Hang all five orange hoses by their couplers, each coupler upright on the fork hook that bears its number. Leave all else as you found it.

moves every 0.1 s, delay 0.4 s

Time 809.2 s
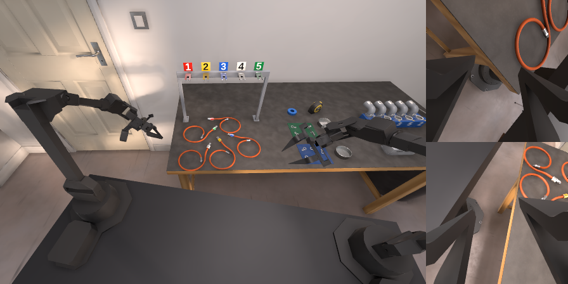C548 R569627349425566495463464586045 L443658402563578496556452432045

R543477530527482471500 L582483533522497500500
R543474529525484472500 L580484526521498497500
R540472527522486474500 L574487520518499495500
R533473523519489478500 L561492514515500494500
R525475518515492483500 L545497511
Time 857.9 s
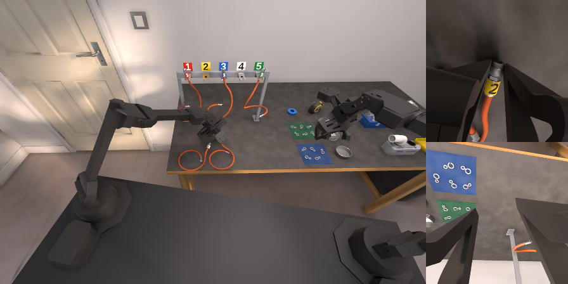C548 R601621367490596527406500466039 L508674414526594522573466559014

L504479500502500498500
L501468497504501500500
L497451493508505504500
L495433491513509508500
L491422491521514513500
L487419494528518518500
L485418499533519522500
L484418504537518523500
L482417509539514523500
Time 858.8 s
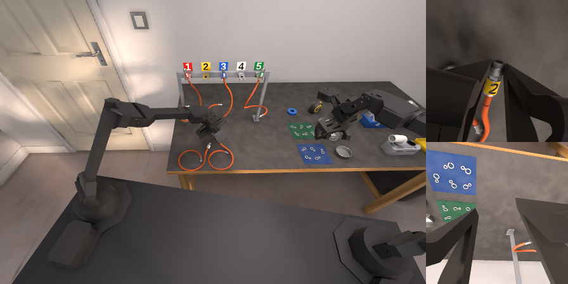C548 R602621367490596527406500466039 L506668412521594525577468555014

L481415513542511521500
L482411516544508519500
L485406517546506516500
L490402517548504513500
L494401516548504509500
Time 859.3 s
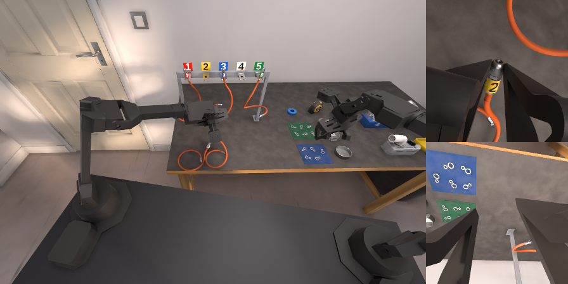C548 R602621367490596527406500466039 L499644411502582557595481524013

L499405517545504505500
L502414518539505503500
L503431519529504501500
L501447521520503499500
L499462518
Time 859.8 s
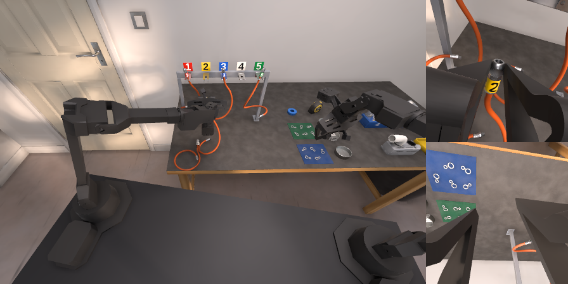C548 R602621367490596527406500466039 L494615418492536593599498510013

hold
hold
hold
hold
hold
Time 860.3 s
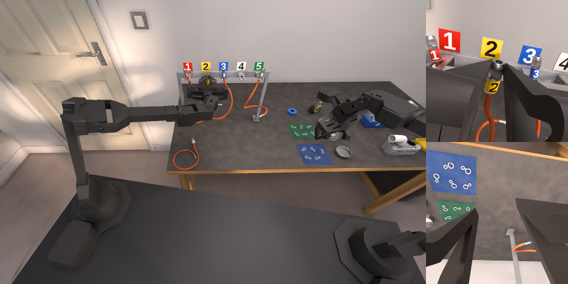C548 R602621367490596527406500466039 L495595425496501600600500504013

hold
hold
L497488501502500498500
L495490502
L492491504
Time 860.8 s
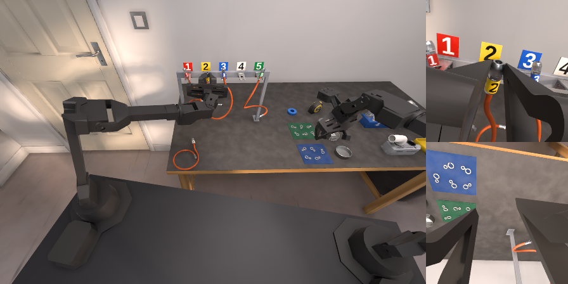C548 R602621367490596527406500466039 L495594426496500600600500504013

L491490507
L492486508
L494482507503499498500
hold
L498481503
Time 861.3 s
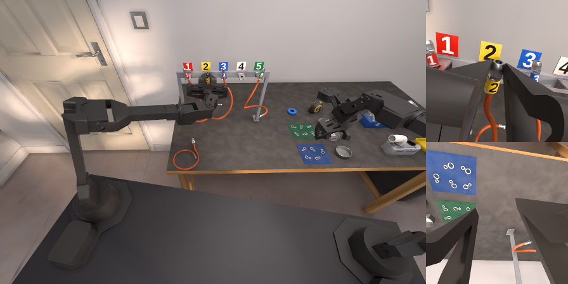C548 R602621367490596527406500466039 L495595426497501600600500503013

L499482502504500497500
hold
hold
hold
L498485502
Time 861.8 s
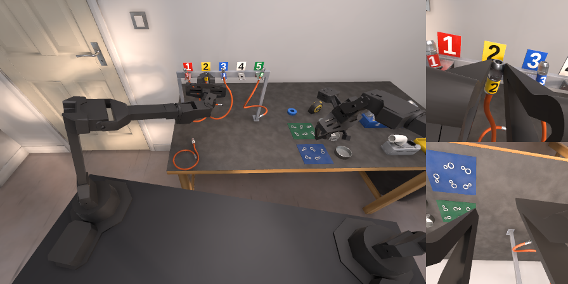C548 R602621367490596527406500466039 L494595428496501600600500504013

hold
hold
L497487507502500498500
L497489512
L496490517
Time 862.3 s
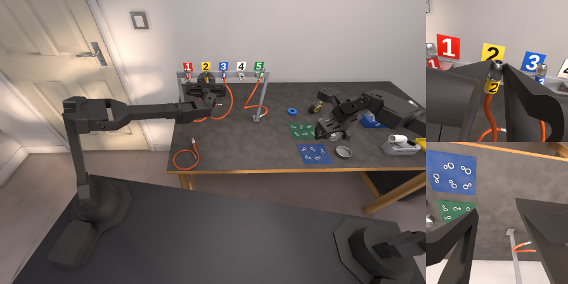C548 R602621367490596527406500466039 L494594428497500600600500503013

L496489519502499499500
L497487522
L497487525
L497490524
L497494521
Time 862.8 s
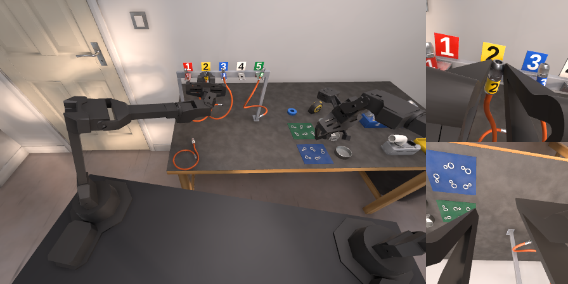C548 R602621367490596527406500466039 L494595430497500600600500503013

L497498514
L497502508502500498500
L497503505
hold
hold
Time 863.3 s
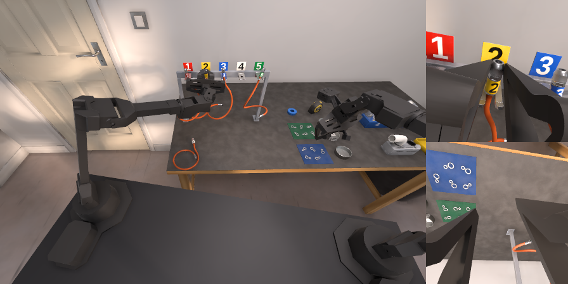C548 R602621367490596527406500466039 L493597438496501600600501504013

hold
hold
hold
hold
L497500501500500500500
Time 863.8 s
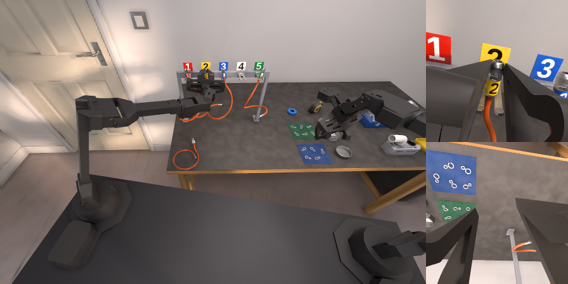C548 R602621367490596527406500466039 L493597440497498600600499503013

L498498500501500499500
L498500500
L497502501501499499500
L497503501
hold
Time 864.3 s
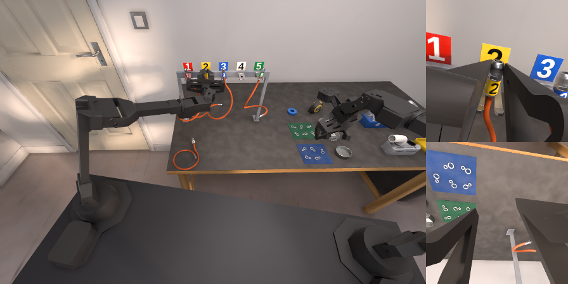C548 R602621367490596527406500466039 L493597440497498600600500503013

hold
hold
hold
hold
L498503501499499500540
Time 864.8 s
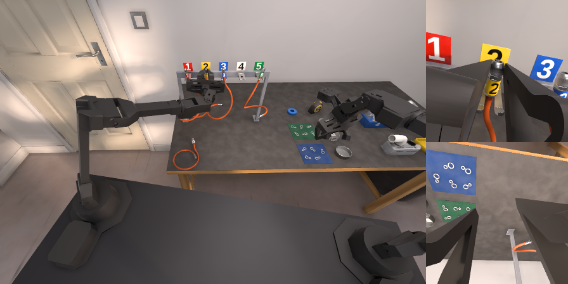C548 R602621367490596527406500466039 L493597440497497600600499503013

L498503501499499500540
L498499501500499500529
L497494500
hold
hold
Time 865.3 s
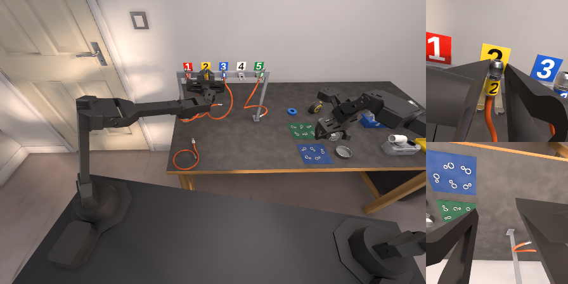C548 R602621367490596527406500466039 L493597440497497600600499503016

hold
hold
hold
hold
hold
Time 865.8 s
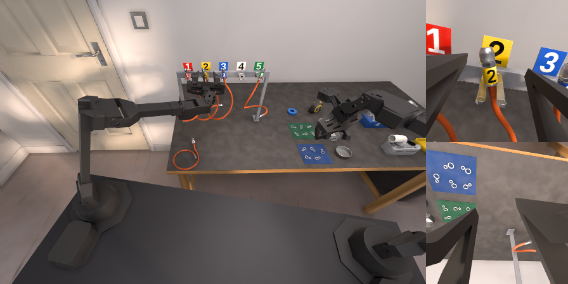C548 R602621367490596527406500466039 L493599440496498600600499504060

hold
L498484491502500499500
L499476480
L499471463500500499500
L500469449496500499500
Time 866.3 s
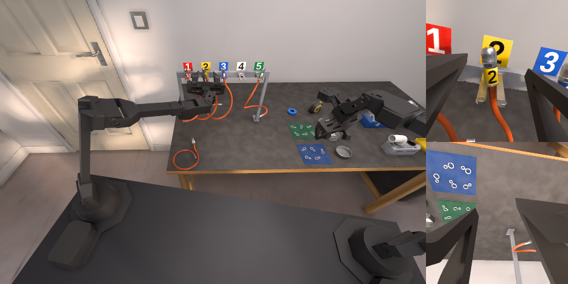C548 R602621367490596527406500466039 L493599440496498600600500504060

L497491446486500501500
L493519453474500504495
L490541467464501505500
L490550478459502503495
L494555480457505501500
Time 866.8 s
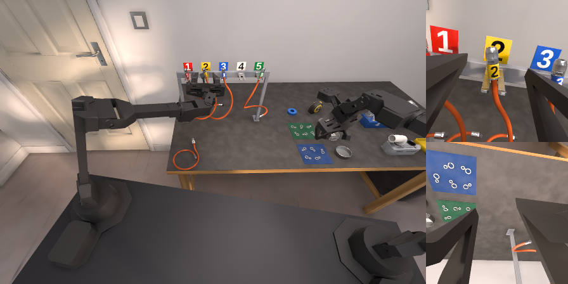C548 R602621367490596527406500466039 L493598433495501600600502505060

L497557478457507499495
L499557474457509496500
L501559469457511494495
L503561467457513491500
L506560469459513488500
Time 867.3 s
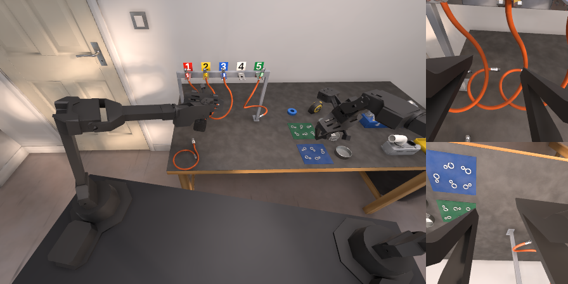C548 R602621367490596527406500466039 L492617418495546589599514498050

L511558475465511487500
L514553482472507486500
L514542489482504489500
L511530495490501492500
L507516500
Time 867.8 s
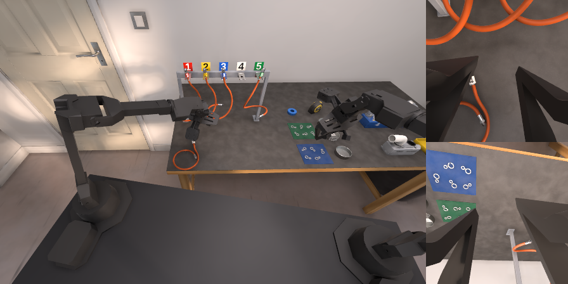C548 R602621367490596527406500466039 L492641408508585551597505477040

hold
hold
hold
L500482503502500498526
L499468503
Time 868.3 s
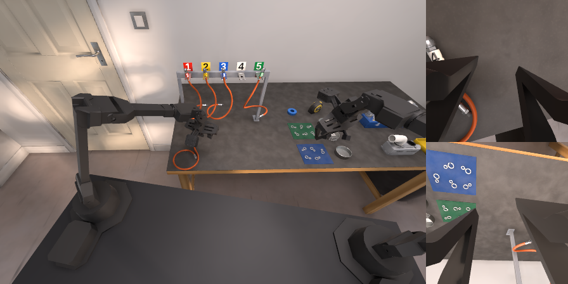C548 R602621367490596527406500466039 L497662401524595521594483469040

L497454502503500497500
L498442503
L499441505
L499447507
L499458507
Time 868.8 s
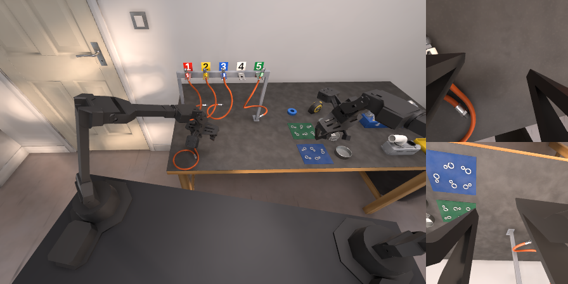C548 R602621367490596527406500466039 L496662401523595519594484470066

hold
hold
hold
L499484506502495495500
L493489506500489495500
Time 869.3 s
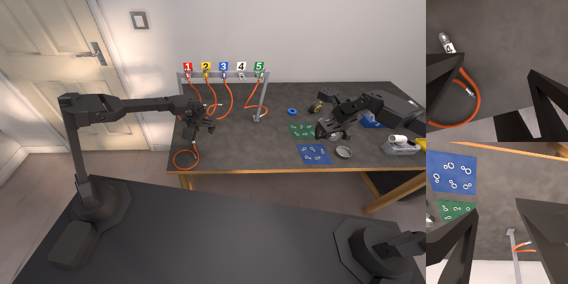C548 R602621367490596527406500466039 L494651400523595520594484470066

L484492509499481493500
L474495511497476492487
L463495515497470492500
L456498519498466492486
L459508519498468494500
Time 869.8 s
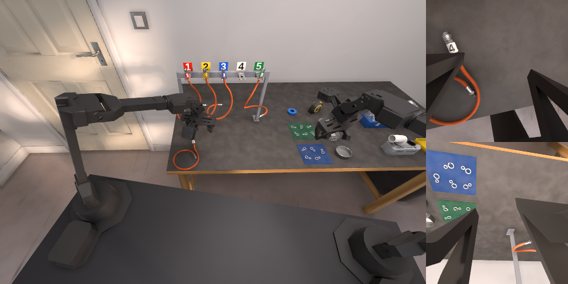C548 R602621367490596527406500466039 L494649400523595520595482473066

L468518517499474496500
L483521513500483497500
L494520508
L499515504
hold
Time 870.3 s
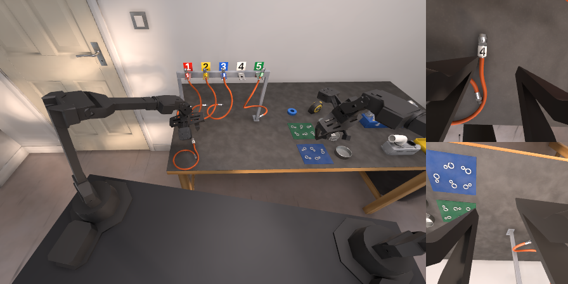C548 R602621367490596527406500466039 L480654405521595522596476514040

hold
hold
L501506505501498499496
L502515508501497499491
L505521511501497498500
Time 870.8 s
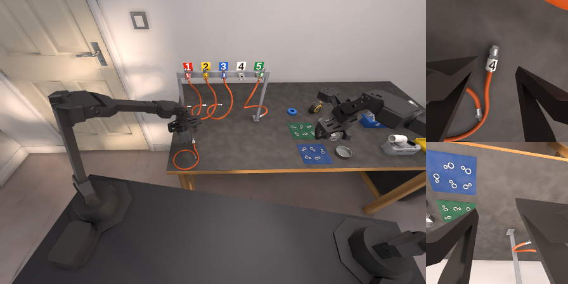C548 R602621367490596527406500466039 L476662407519595525593474527040

L507521514
L508518514502498498500
L508514514503498498497
L507509512
L506504511
